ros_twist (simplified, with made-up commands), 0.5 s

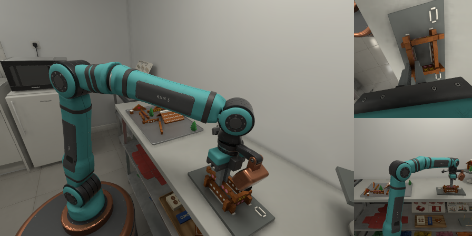R 265 -633 86, 0 0 -100, 91 -42 0, 11. Camera -132 -738 473, 73 54 -42, 62 -79 5

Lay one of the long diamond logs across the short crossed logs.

twist: {linear: {x: -0.001, y: 0.001, z: -0.012}, angular: {x: 0.00, y: 0.00, z: 0.00}}
gripper: {position: 0.000}
